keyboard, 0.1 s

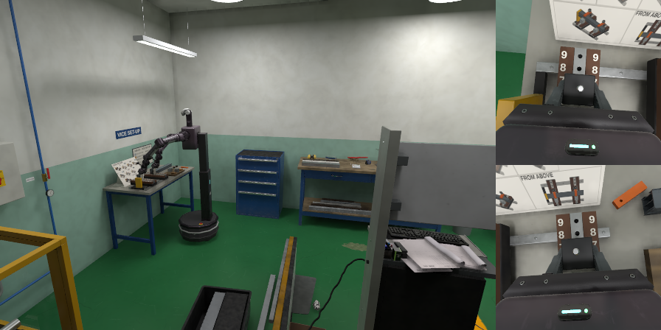R -1202 937 3318, -49 86 12, 25 0 97, 48. L -1268 936 3066, -48 87 12, 25 0 97, 48. Base. Camera 1052, 0 25 97, 100 0 0

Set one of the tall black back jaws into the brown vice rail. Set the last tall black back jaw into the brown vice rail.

R> z27 L> z27
